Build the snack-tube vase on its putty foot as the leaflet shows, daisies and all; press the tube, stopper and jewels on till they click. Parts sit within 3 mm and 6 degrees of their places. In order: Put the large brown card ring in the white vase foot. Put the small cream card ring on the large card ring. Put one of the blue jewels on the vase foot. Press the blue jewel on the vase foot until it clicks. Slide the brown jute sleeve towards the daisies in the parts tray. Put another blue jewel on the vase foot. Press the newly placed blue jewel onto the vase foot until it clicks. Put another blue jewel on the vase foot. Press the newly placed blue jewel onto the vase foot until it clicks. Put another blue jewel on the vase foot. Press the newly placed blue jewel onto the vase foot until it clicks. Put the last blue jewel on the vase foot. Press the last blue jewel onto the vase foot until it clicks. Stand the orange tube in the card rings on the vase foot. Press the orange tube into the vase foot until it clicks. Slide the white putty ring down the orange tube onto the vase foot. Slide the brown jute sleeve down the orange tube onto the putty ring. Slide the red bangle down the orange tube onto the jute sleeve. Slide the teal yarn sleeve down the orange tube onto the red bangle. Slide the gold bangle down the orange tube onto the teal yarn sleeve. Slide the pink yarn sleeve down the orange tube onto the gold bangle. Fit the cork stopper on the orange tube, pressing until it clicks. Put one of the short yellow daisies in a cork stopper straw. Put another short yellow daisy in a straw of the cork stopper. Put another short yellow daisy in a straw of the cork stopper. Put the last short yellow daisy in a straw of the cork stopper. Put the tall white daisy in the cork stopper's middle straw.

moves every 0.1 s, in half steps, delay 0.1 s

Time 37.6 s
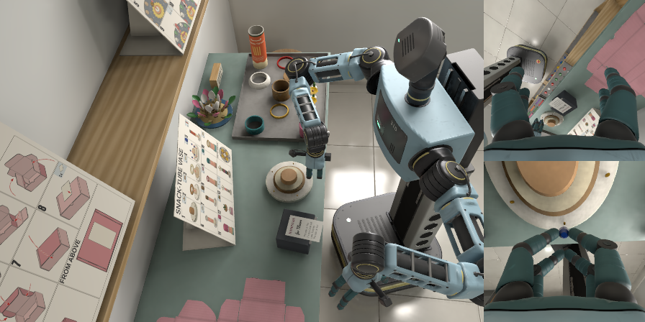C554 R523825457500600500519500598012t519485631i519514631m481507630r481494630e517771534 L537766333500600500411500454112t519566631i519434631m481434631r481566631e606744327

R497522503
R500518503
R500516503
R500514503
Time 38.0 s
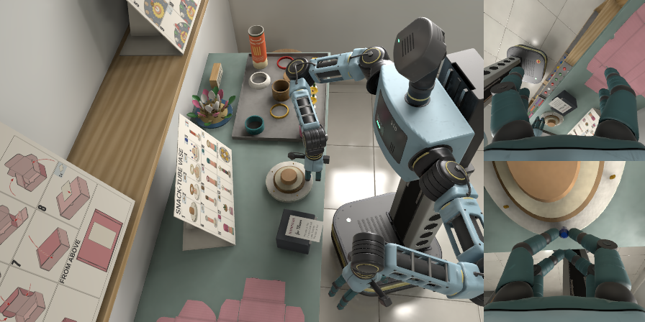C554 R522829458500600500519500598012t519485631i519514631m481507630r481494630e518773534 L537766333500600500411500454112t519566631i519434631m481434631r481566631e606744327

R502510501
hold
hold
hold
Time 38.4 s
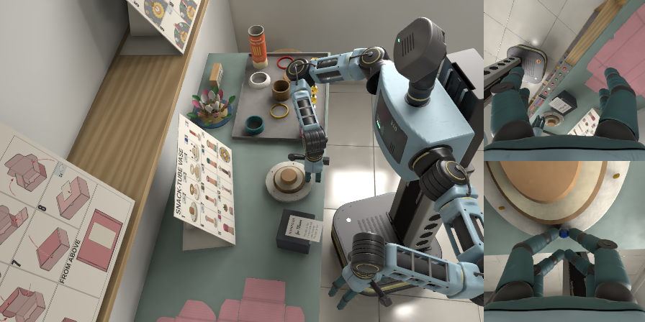C554 R522831458500600500519500598012t519485631i519514631m481507630r481494630e518773534 L537766333500600500411500454112t519566631i519434631m481434631r481566631e606744327

Rt500502499i500497499m500498499r500502499
Rt500499500i500499500m500499500r500499500
Rt500498500i500502500m500502500r500498500
Rt500496500i500504500m500504500r500496500
Rt500496500i500505500m500505500r500496500
Rt500498500
Ri500501500m500507501r500493501
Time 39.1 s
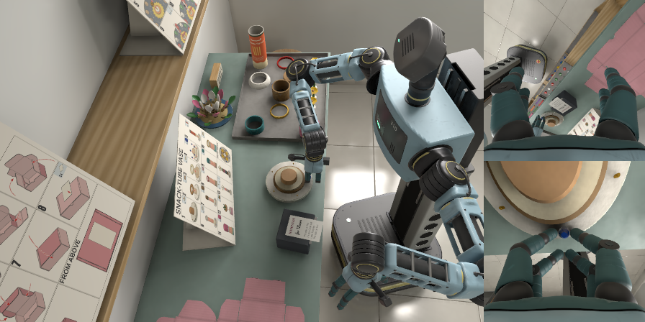C554 R522831458500600500519500598019t519482631i519517632m481510630r481490630e518773534 L537766333500600500411500454112t519566631i519434631m481434631r481566631e606744327

Rt500501500
R502492501
R503480503m500503500r500497500
R503474503t500506500i500493500m500495500r500505500
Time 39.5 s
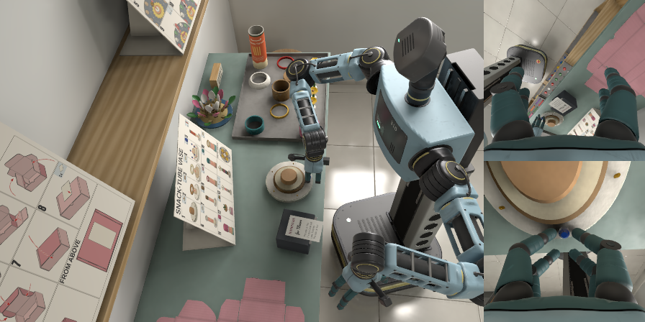C554 R522831458500600500519500598021t519482631i519518632m481516631r481484631e518773534 L537766333500600500411500454112t519566631i519434631m481434631r481566631e606744327

Rm500495500r500505500
Rt500506500r500505500
Rt500506500i500493500m500495500r500505500
Rt500506500i500493500m500495500r500505500
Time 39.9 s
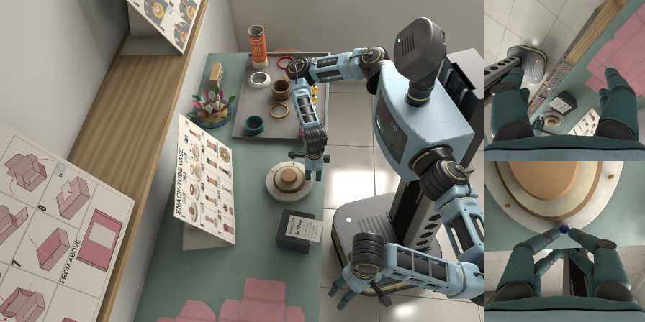C554 R523828458500600500519500598009t519487631i519513632m481512631r481488631e518772534 L537766333500600500411500454112t519566631i519434631m481434631r481566631e606744327

Rt500506500i500493500m500495500r500505500
Rt500505499i500495499m500495500r500505500
Rt500505498i500493497m500494498r500506498
R502502501t500509496i500487494m500489495r500511495
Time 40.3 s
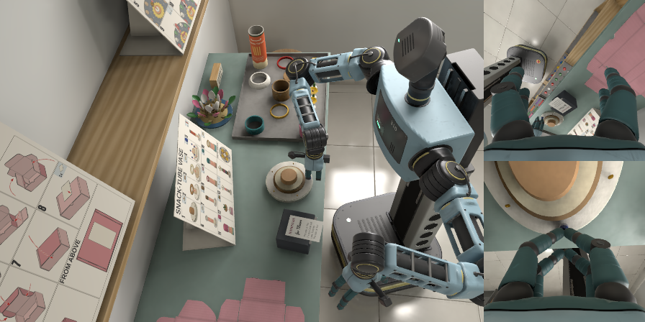C554 R523828458500600500519500598000t519493632i519507632m481507631r481493631e518772534 L537766333500600500411500454112t519566631i519434631m481434631r481566631e606744327

R502510501499500502500t500505498i500492497m500495497r500505497
R502516501i500493497m500495498r500505498
R502518501t500503498i500494497m500496498r500504498
R502520501t500516492i500476486m500478487r500522487
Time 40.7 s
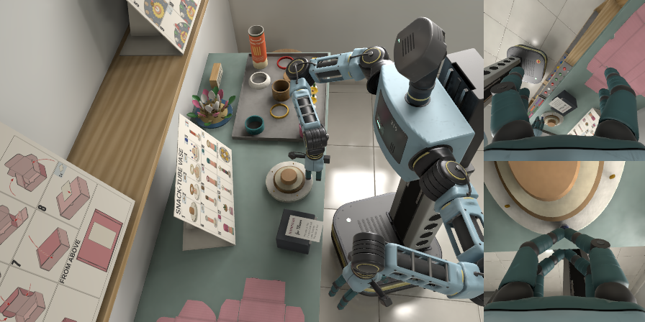C554 R523828458499600500519500598000t519494631i519506631m481506631r481494631e518772534 L538765333500600500411500454112t519566631i519434631m481434631r481566631e606744327

R500520503t500515493m500479488r500521488
Rt500510496i500482492m500485493r500515493
Rt500506498i500489496m500492497r500508497
Rm500493497r500507497
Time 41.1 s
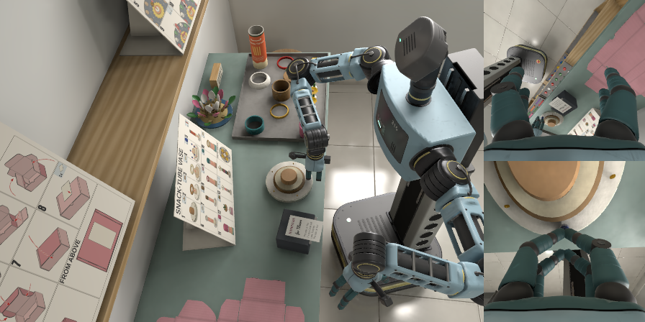C554 R523829458498600500519500598000t519495630i519506631m481505630r481495631e518773534 L538766333500600500411500454112t519566631i519434631m481434631r481566631e606744327

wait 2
R497490510500502494500
R490462521500506494500t500505499i500490497m500493497
R477438549500518497500t500494501i500503500m500505500r500495500
R466424576500532500500t500472502i500526502m500527502r500473502
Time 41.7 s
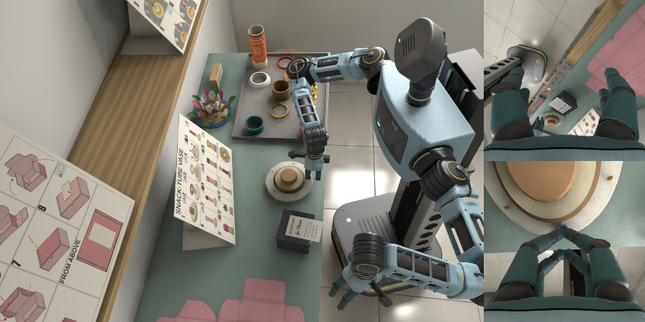C554 R522827459500600500520500598000t519494631i519506632m481506631r481494631e518772535 L537766333500600500411500454112t519566631i519434631m481434631r481566631e606744327

R458436601500544500500t500458500i500542500m500542501r500458501
R450452615500550500500t500463499i500540499m500539500r500461500
R443468622501552498500
R440480625501554498500
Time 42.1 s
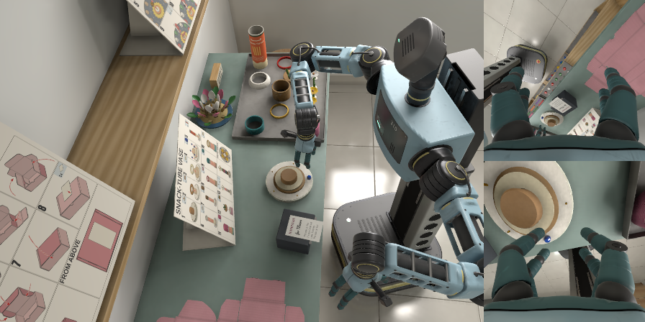C554 R515816473499600499541501591064t519458633i519538633m481539633r481461633e523765549 L538765333500600500411500454112t519566631i519434631m481434631r481566631e606744327

R442486629501556498500
R448490632500556500500r500498499
R454490634502556501500
R461490635502556501500
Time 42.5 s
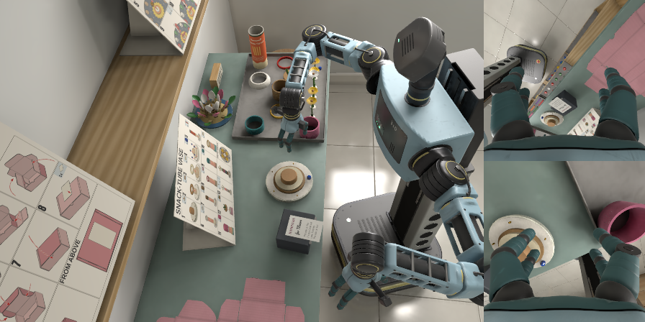C554 R505814494500600499567500574083t519450631i519550631m481550632r481450632e536759564 L537766333500600500411500454112t519566631i519434631m481434631r481566631e606744327

R467490637502556501500
R474490638500556500500
R481490639501556498500
R488490640501556498500
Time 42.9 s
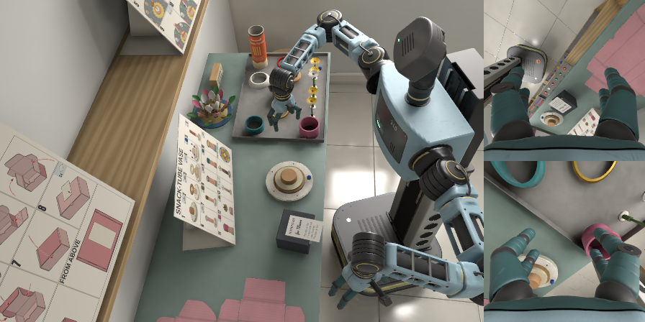C554 R499812516500600499587501548084t519450631i519550631m481550632r481450631e550752574 L537765333500600500411500454112t519566631i519434631m481434631r481566631e606744327

R494490640503556500500
R500490639502556501500
R505492639502556501500e565474513
R507496640502556501500e556480508
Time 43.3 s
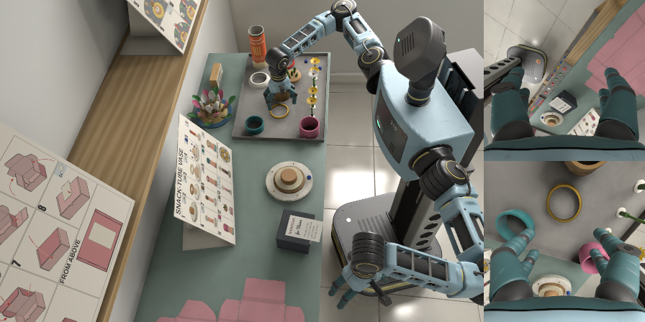C554 R497811540500600499598500518084t519450631i519550631m481550632r481450631e563746578 L537765333500600500411500454112t519566631i519434631m481434631r481566631e606744327

R508504638500554500500e546484505
R509514631500550500500e534488503
R508526604503540500500e517496501
R506536570503528500500
